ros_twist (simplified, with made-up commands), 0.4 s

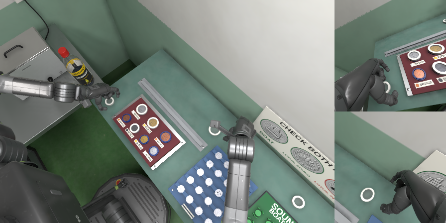R 644 -112 82, -4 24 -97, 99 16 0, 48, tips 15 4 124, 15 90 124, 6 43 74, -10 40 66, -21 39 59. L 359 334 47, 4 -25 -97, -98 -18 0, 41, tips 15 -8 117, 15 -85 118, 6 -43 74, -10 -40 66, -22 -39 59. Base. Camera 337 -203 911, 19 35 -92, 76 -64 -9

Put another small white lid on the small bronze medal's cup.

right_twist: {linear: {x: 0.000, y: 0.000, z: 0.000}, angular: {x: 0.00, y: 0.00, z: 0.00}}
right_gripper: {position: 0.048}
right_thumb: {thumb_x: 0.000, thumb_y: 0.000, thumb_z: 0.000}
right_index: {index_x: 0.000, index_y: 0.000, index_z: 0.000}
right_middle: {middle_x: 0.000, middle_y: 0.000, middle_z: 0.000}
right_ring: {ring_x: 0.000, ring_y: 0.000, ring_z: 0.000}
right_little: {little_x: 0.000, little_y: 0.000, little_z: 0.000}
left_twist: {linear: {x: -0.004, y: 0.072, z: -0.054}, angular: {x: -0.01, y: 0.01, z: -0.04}}
left_gripper: {position: 0.041}
left_thumb: {thumb_x: 0.000, thumb_y: 0.000, thumb_z: 0.000}
left_index: {index_x: 0.000, index_y: 0.000, index_z: 0.000}
left_middle: {middle_x: 0.000, middle_y: 0.000, middle_z: 0.000}
left_ring: {ring_x: 0.000, ring_y: 0.000, ring_z: 0.000}
left_little: {little_x: 0.000, little_y: 0.000, little_z: 0.000}
cmd_vel: {linear: {x: 0.000, y: 0.000}, angular: {z: 0.000}}
